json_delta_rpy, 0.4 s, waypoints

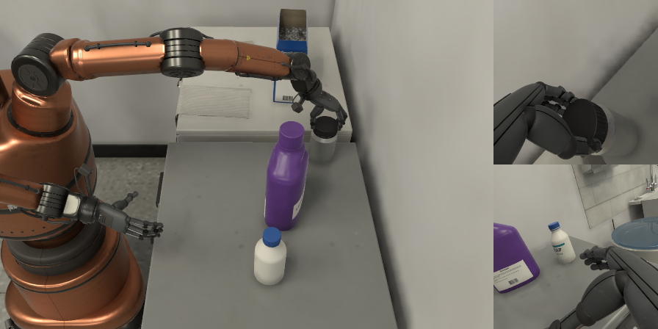R 260 403 128, -54 75 -38, 81 59 0, 81, tips 13 -20 98, 18 99 98, 4 100 99, -10 100 97. L -33 852 126, 1 -1 -100, 0 -100 1, 59, tips 12 -8 105, 18 -78 105, 3 -80 105, -11 -78 102. Camera 953 621 1033, -68 1 -73, 1 100 1

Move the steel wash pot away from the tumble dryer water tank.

{"right": {"position": {"x": 0.2, "y": 0.3, "z": -0.4}, "thumb": {"thumb_x": -0.4, "thumb_y": -0.1, "thumb_z": 0.1}, "index": {"index_x": -0.1, "index_y": 0.6, "index_z": -0.3}, "middle": {"middle_x": 0.1, "middle_y": 0.3, "middle_z": 0.5}, "ring": {"ring_x": -0.4, "ring_y": 0.5, "ring_z": -0.8}}, "left": {"position": {"x": -0.2, "y": -0.4, "z": -0.9}, "grip": 0.57, "thumb": {"thumb_x": -0.3, "thumb_y": 1.2, "thumb_z": -0.1}, "index": {"index_x": 0.2, "index_y": -0.9, "index_z": 0.0}, "middle": {"middle_x": 0.2, "middle_y": -1.0, "middle_z": 0.0}, "ring": {"ring_x": 0.1, "ring_y": -1.1, "ring_z": 0.0}}}
